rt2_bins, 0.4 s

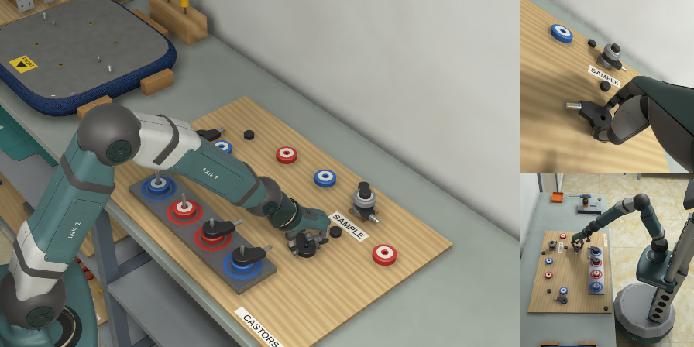R 606 109 27, -1 8 -100, 100 6 0, 21, tips 15 21 124, 15 70 125, 6 44 72. Base. Camera 174 -992 1264, 22 72 -66, 96 -29 0

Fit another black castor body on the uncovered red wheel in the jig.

0 124 131 136 128 126 130 241 128 131 127 129 126 127 128 128 125 128 128 128
